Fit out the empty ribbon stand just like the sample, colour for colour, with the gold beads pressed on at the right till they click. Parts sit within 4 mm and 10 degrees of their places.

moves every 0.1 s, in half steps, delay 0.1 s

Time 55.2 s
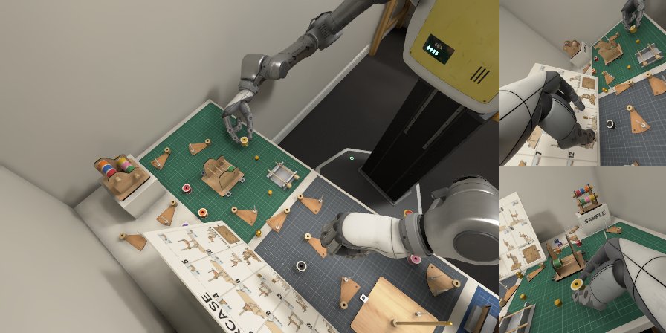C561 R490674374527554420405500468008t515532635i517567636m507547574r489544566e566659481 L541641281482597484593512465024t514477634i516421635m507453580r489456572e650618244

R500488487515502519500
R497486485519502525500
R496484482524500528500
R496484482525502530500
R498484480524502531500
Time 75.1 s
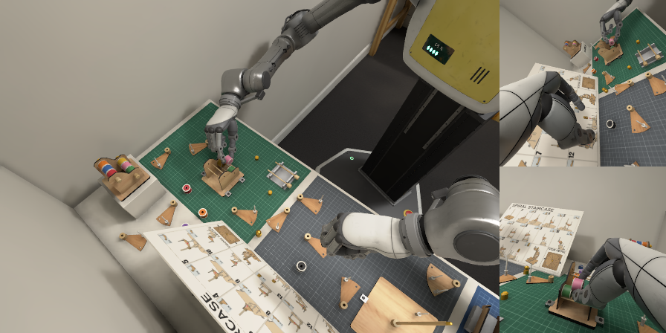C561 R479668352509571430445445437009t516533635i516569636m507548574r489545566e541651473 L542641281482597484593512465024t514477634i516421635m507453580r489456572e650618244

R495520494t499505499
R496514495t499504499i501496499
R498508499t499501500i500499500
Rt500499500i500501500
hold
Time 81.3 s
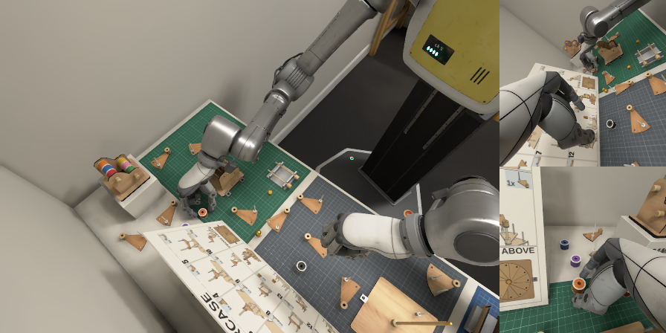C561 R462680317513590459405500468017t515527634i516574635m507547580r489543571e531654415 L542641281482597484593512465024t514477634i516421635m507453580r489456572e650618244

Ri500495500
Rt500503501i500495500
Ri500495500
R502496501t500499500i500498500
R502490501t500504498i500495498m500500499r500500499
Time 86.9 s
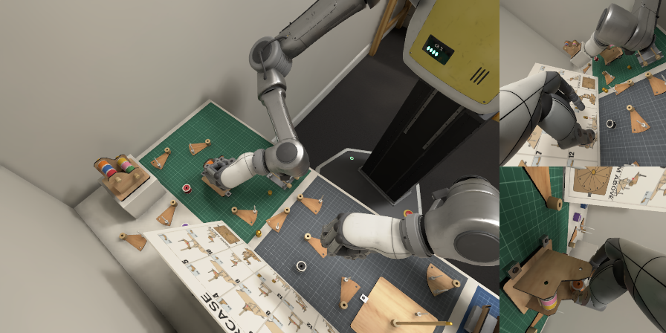C561 R469664343432542560434500425009t515532634i517567636m507547574r489544566e513636418 L542641281482597484593512465024t514477634i516421635m507453580r489456572e650618244

Rt500499500i500501500
hold
Rt500499500i500501500
Rt500499500i500501500
Rt500497500i500503500
Rt499494500i499507500m500500502r500500502
Rt499496500r500499503
Rt500499500m500500502r500499504
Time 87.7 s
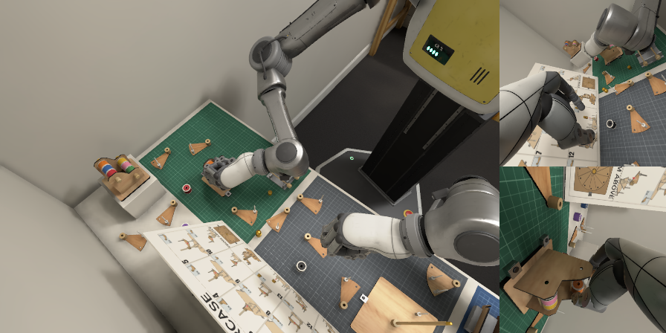C561 R469664343432542560434500425015t515527634i517571636m507547575r489544566e513637418 L542641281482597484593512465024t514477634i516421635m507453580r489456572e650618244

Rm500500502
Rm500500502r500500502
Rm500500502
Ri500499499m500500502r500500501
hold
Rm500500502
hold
R500496503
R500482503
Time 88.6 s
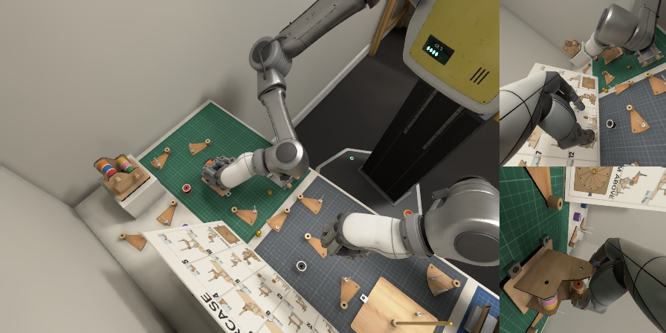C561 R469664343432542560434500425018t515526634i516574635m507547580r489543571e513637418 L542641281482597484593512465024t514477634i516421635m507453580r489456572e650618244

R500466500t500499500i500502500
R503450490498500499500t500497500i500504500
R497448478497500498500
R468468460495500494500e490474464
R438498449490500490500t500499500e490472457
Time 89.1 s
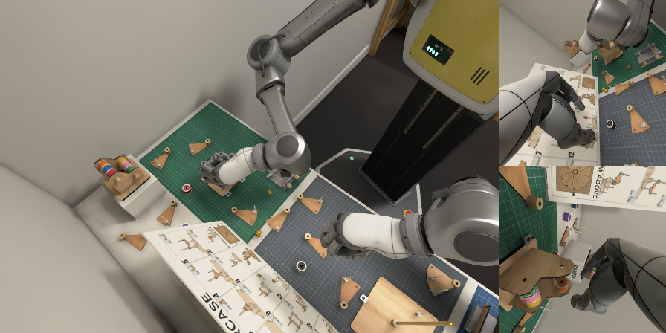C561 R469656341432544559434500425022t514524634i516578635m507547580r489543571e511634416 L542641281482597484593512465024t514477634i516421635m507453580r489456572e650618244

R433522453490500490500
R445540467492500491500
R467554484
R482558494
R492552501
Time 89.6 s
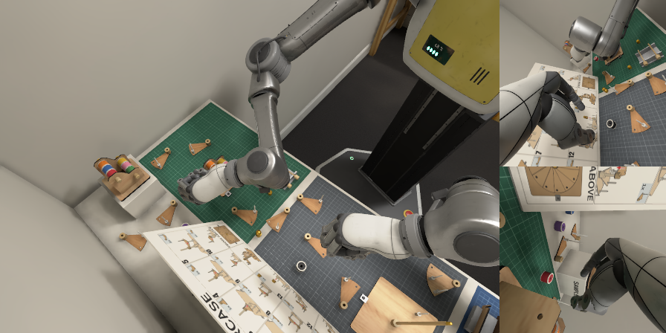C561 R455662331437552558433501426023t514523634i516578635m507547580r489543571e511631408 L542641281482597484593512465024t514477634i516421635m507453580r489456572e650618244

R496540502
R498522503
hold
hold
hold
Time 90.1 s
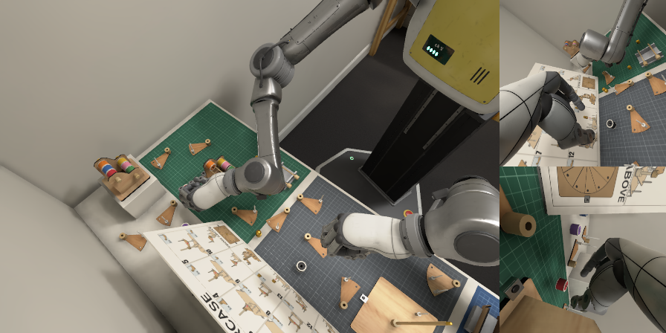C561 R454671330436552557434500425023t514523634i516578635m507547580r489543571e514634407 L542641281482597484593512465024t514477634i516421635m507453580r489456572e650618244

R495512506497498500500t501503500i500497500
R487524510t500504499i500498500
R485530513t500506499i500496500m500500497r500500498
R486528512t500501500i500499500m499500500r500500501
R490524510t500501500i500498500m499500500r501500500
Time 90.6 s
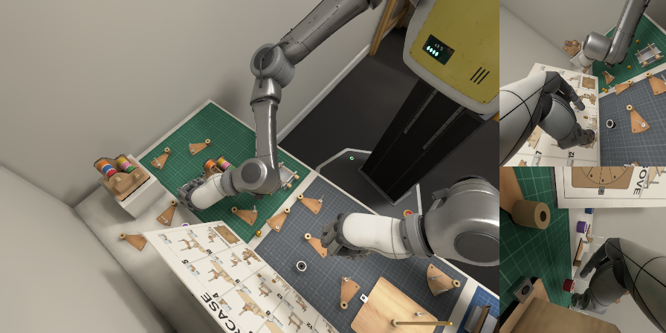C561 R451676332436552556434500425017t515528634i516575635m507547579r489543570e514635408 L542641281482597484593512465024t514477634i516421635m507453580r489456572e650618244

R493518509t500503500i500497500m500500499r500500498
R495510509t500501500i500499500m500500501r500501500
R497506508t500499500m500500501r500500501
Rr500500502
hold
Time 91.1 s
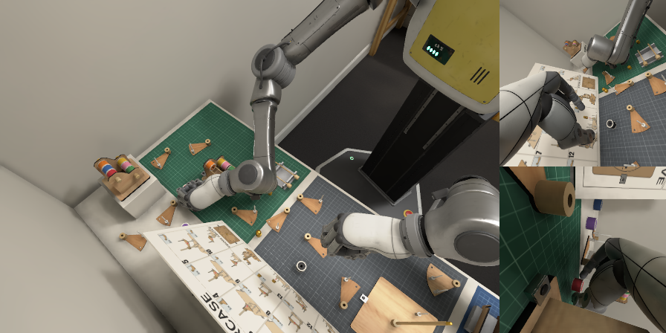C561 R450680333436552556434500425016t515528634i517574635m507547580r489544571e515636409 L542641281482597484593512465024t514477634i516421635m507453580r489456572e650618244

hold
Rt500503500i499497500
Rt501504500i500496500
Ri500495500
Rt500503500i500495500
Rt500503500i500495500
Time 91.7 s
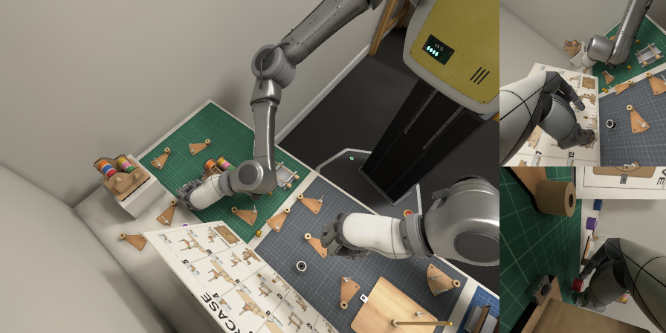C561 R450680333435552556434500424011t515531634i517571635m507547580r489544571e515636409 L542641281482597484593512465024t514477634i516421635m507453580r489456572e650618244

Ri500495500
R500494503t500501500i500497499
R500488503t500503499i500496498m500500498r500500497
R500476503t501506499i501494499m500500496e490486497
R502464501i501495499r500500497
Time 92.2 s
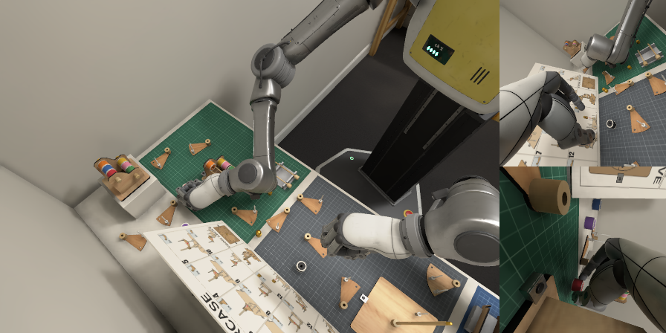C561 R450679333435552556434500424010t515531634i517567635m507547579r489544570e514636409 L542641281482597484593512465024t514477634i516421635m507453580r489456572e650618244

R502464501m500500497r500500497
hold
R500494503t500505499m500500498r500501498
hold
hold
R500478503498500499500
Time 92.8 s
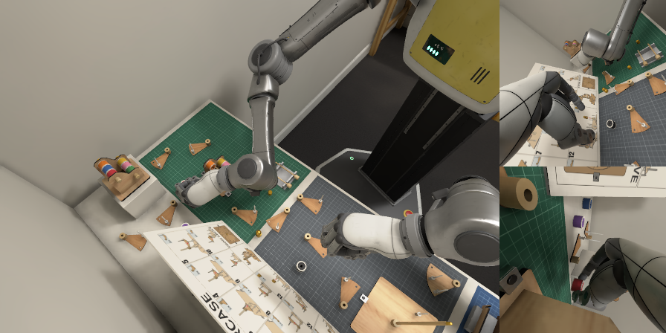C561 R450674333435552556435500424009t515532634i517568636m507547575r489544566e512633410 L542641281482597484593512465024t514477634i516421635m507453580r489456572e650618244

R502454504496500495500
R505432504490500490500
R509426505484498485500
R513442510479498478500
R516464512474498475500e487492536
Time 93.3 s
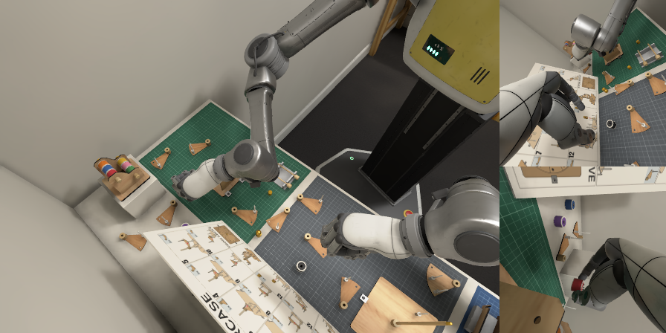C561 R450664333438558553435499424009t515532634i517568636m507547574r489545566e509630414 L542641281482597484593512465024t514477634i516421635m507453580r489456572e650618244

R519478512472498474500
R519482512472498474500
R520482513472498474500
R517482513472498474500
R519482512472496474500
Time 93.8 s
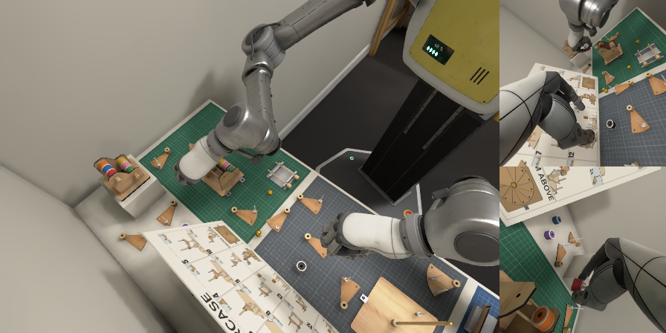C561 R455657335452580535436496423009t515532634i517567636m507547574r489545566e508630424 L542641281482597484593512465024t514477634i516421635m507453580r489456572e650618244

R517484513472496474500
R517482513472498474500
R517484513474498472500
R519482512472498474500
R517484513472496474500e506504538
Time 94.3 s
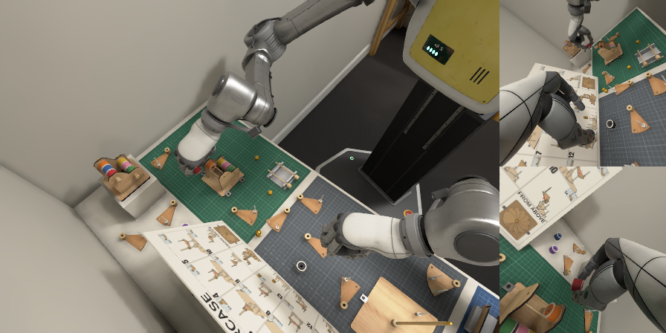C561 R460654337472595512437492423009t515532634i517567636m507547574r489545566e510633434 L542641281482597484593512465024t514477634i516421635m507453580r489456572e650618244

R517486513472496474500
R517484513472496474500
R519486512472498474500
R519486512471498472500
R519490512472498471500
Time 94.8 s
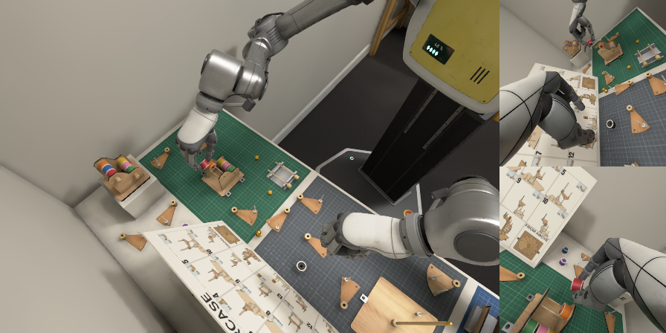C561 R466650339497599486437487424009t515532634i517567636m507547574r489545566e512635443 L542641281482597484593512465024t514477634i516421635m507453580r489456572e650618244

R519494515474496472500
R520502513472496474500
R522510514474496475500
R521518512477498477500
R517522511479498481500
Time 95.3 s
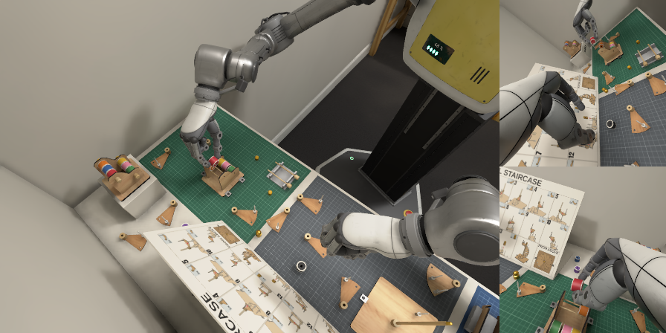C561 R472650341521590463435484425009t515532634i517567636m507547574r489545566e518640451 L542641281482597484593512465024t514477634i516421635m507453580r489456572e650618244

R512526504487498487500
R504528501492500494500
R501518498497500498500
hold
R502498501
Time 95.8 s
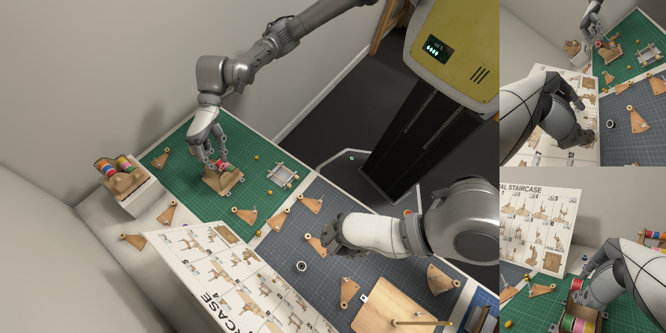C561 R474656341530583454434483426009t515532634i517567636m507547574r489545566e523645454 L541641281482597484593512465024t514477634i516421635m507453580r489456572e650618244

hold
hold
R503502500502502501500
R501508498502504504500
R501516498
R500522497
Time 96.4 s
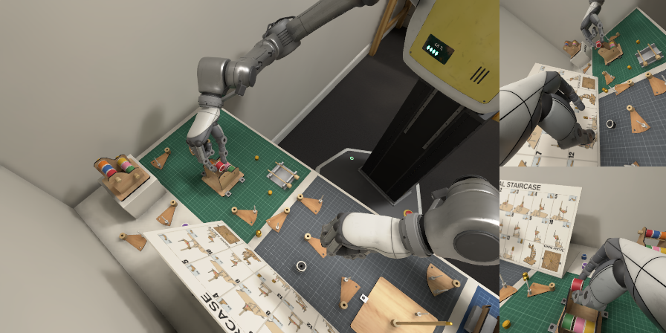C561 R474657341528584454434482427009t515532634i517567636m507547574r489545566e524645453 L542641281482597484593512465024t514477634i516421635m507453580r489456572e650618244

R500526497
R500526497
R501522496
R502514497
R504508498
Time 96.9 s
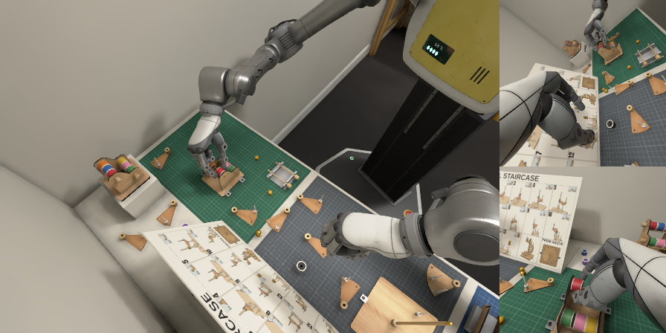C561 R474663340528584454434482427009t515532634i517567636m507547574r489545566e525647452 L541641281482597484593512465024t514477634i516421635m507453580r489456572e650618244

R503504500t501504499i500497499
R503500500t500501500i500499500
Rt500499500i500501500
hold
Rt500499500i500501500
Rt500499500i500501500
Rt500497500i500503500
Rt499495500i499506500m500500502r500500502
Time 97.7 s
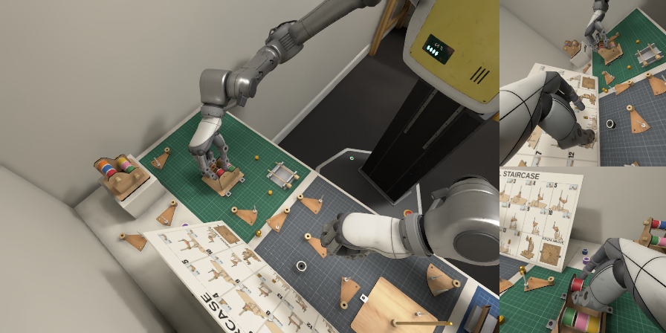C561 R474664339528584454434482427012t515530634i517569636m507547574r489545566e526648452 L542641281482597484593512465024t514477634i516421635m507453580r489456572e650618244

Rt499497500r500499503
Rm500499504r500499504
Rm500500502r500499503
Rm500500502r500500502
Rm500501502
Rm500500502r500500501
